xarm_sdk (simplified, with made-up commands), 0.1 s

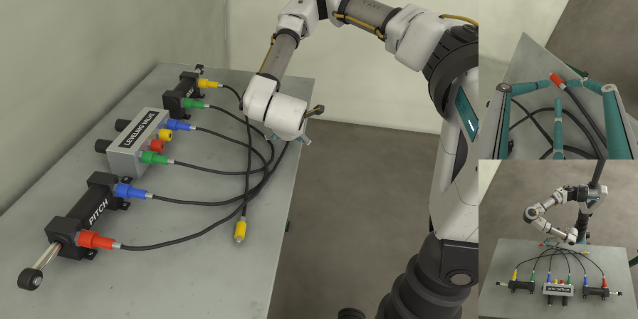R 368 -369 50, 3 -77 -64, -2 64 -77, 39, tips 0 -26 199, 22 13 199, -22 13 199. Base. Camera 295 543 644, 19 -77 -61, -97 -24 0
arm.set_servo_cartesian([368.1, -369.0, 50.2, -129.9, 0.1, -177.9])
arm.set_gripper_position(187)
arm.move_thumb(0.0, -25.5, 199.2)
arm.move_index(22.3, 12.6, 199.1)
arm.move_middle(-22.4, 12.8, 199.4)
base.move(0.0, 0.0, 0.0)

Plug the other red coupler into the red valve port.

arm.set_servo_cartesian([371.2, -391.2, 34.0, -129.9, 0.1, -177.8])
arm.set_gripper_position(185)
arm.move_index(21.8, 12.9, 199.1)
arm.move_middle(-21.8, 12.4, 199.4)
base.move(0.1, 0.1, 0.0)
